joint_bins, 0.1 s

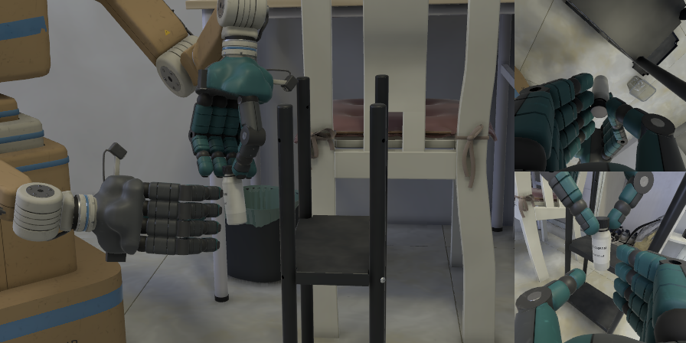R joints 41 -8 50 82 -57 -23, 625 185 424, 26 95 -17, 96 -23 18, 46, tips 0 -37 180, 43 34 184, 14 34 184, -14 34 184, -43 34 184. L joints 41 28 96 40 -107 -167, 628 259 505, 15 -21 -97, 98 -9 17, 17, tips 0 22 179, 43 -21 183, 14 -21 183, -14 -21 183, -43 -21 183. Torso joints 160. Camera 1800 -537 862, -78 57 -25, 59 81 -3

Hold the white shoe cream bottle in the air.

128 128 128 128 128 128 74 128 128 128 128 128 128 128 128 128 128 128 128 128 128 128 128 128 128 128 128 128 3 128 128 128 128 128 128 128 128 128 128 128 128 128 128 128 128
